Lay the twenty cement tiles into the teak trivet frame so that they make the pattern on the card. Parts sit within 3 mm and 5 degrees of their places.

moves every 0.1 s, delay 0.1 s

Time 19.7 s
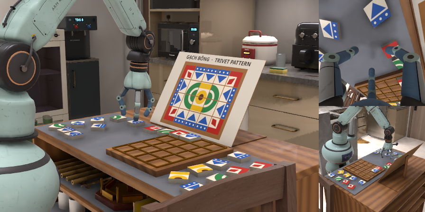C512 R476585616493600501593507464072t500456647i538522646m461522647e447463562

R455500538501485498500
R456500538501486498500
R456501538501486498500
R458502535500486498500
R464504531500488498500
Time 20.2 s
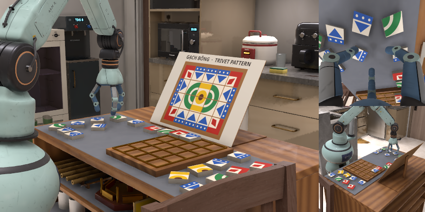C512 R452585636497600500600503491072t500456647i538522646m461522647e435467572

R472510524500490499500
R481515517501492500500
R490515509501494500500
R496512503
R499507501500499500500
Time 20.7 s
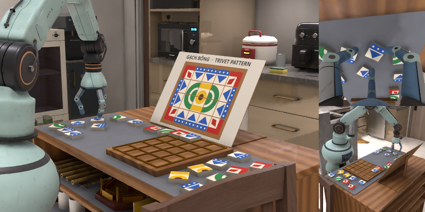C512 R438591647500600500600500509072t500456647i538522646m461522647e428474581

hold
hold
hold
hold
R499509501500499500500t500509500i493496500m508496500
R498516501t500513500i490494500m511494500
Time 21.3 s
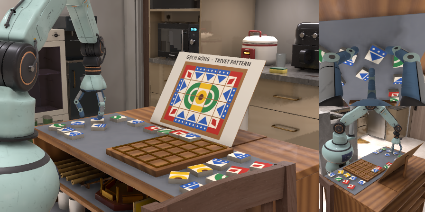C512 R438593648500600500600500510072t500456647i538522646m462522647e428474582

R498513501t500513500i490494500m511494500
Rt500506500i490495500m506497500
Rt500501499i499500499m502499499
R500499500t500503498i495498498m507497497
R500494500t500506498i492496497m510495497
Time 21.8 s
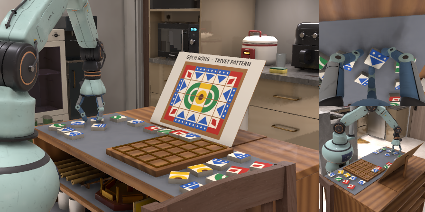C512 R437597648500600500599500510051t500469646i531517647m470516647e428477584

R501486499
R507479494501502500500
R515477487501506501500
R527481476500510502500
R537489467500512502500
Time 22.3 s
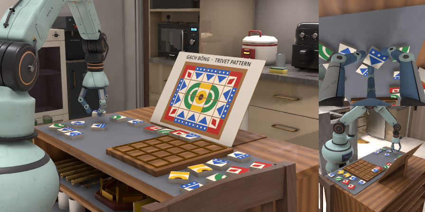C512 R444587642498600501600501502044t500475645i531515646m471513646e431469577

R544495461500514502500
R547498458500515502500
R548499457499515502500
R548499457499514502500
R548500457499514502500
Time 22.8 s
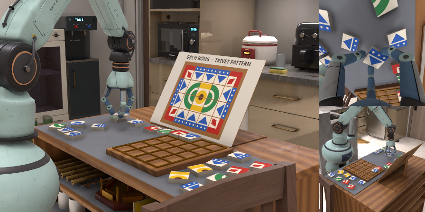C512 R466586623495600502597505478044t500475645i531515646m471513646e441464566

R548500457499515502500
R548500458499515502500
R548499458499515502500
R548500457499514502500
R548500457499514502500
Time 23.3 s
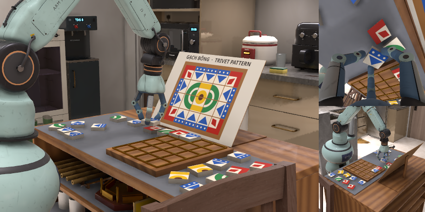C512 R493586600491600503587510452044t500475645i531515646m471513646e453463555

R548500457498515503500
R547500458498515502500
R545500460498514502500
R541500463498512502500
R534500470499510501500
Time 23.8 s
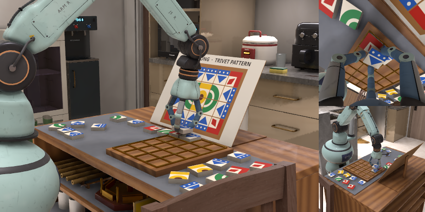C512 R518586577486599504571512431044t500475645i531515646m471513646e467467545

R528501476499508501500
R520500482499506501500
R513501488499504500500
R506500494
R502500499
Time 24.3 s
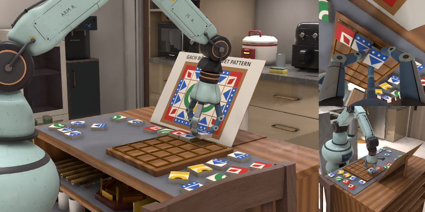C512 R530586567485599504562513422044t500475645i531515646m471513646e475472540

hold
hold
R500500500
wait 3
R500500500
R500501500
R499507499
R499514499499499501500
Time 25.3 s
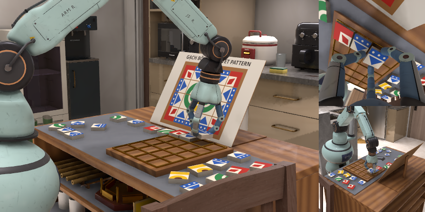C512 R530587567485599504562512422044t500475645i531515646m471513646e475473540

R501513499
R504507499
hold
hold
Rm509499498
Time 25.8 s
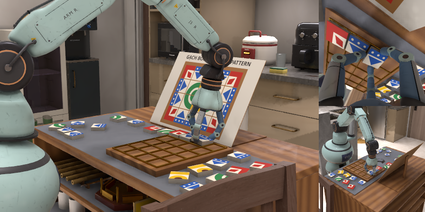C512 R531591567484599503563512423044t500475645i530513646m471513646e477476540

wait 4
Rt500499500i493500498m508499498
Rt500493501i498502500m502503499
Rt500485501i504506500m495507500
Rt500483502i508508501m491509501
Ri508509501m491509501
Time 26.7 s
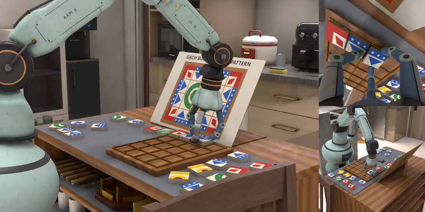C512 R531591567484599503563512423054t500465646i532516646m469516646e477476540

Ri506505500m494505500
Rt500498500i502502500m498502500
hold
R500498500
R500492500
R497487504
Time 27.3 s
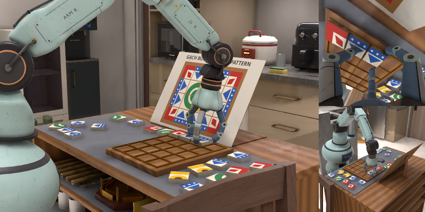C512 R531591566484599503563512423072t500456647i538522647m462522647e477476540

R490487514500500499500
R481490525500500498500
R474494536499500497500
R468497543499499496500
R464499548499499496500
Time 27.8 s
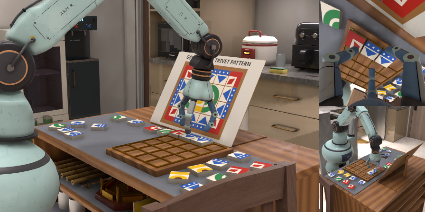C512 R523585576487599502563510423072t500456647i538522647m462522647e470470544

R462499550499500496500
R462500550499500496500
R463501549500500496500
R466501546500500497500
R470504541500500497500
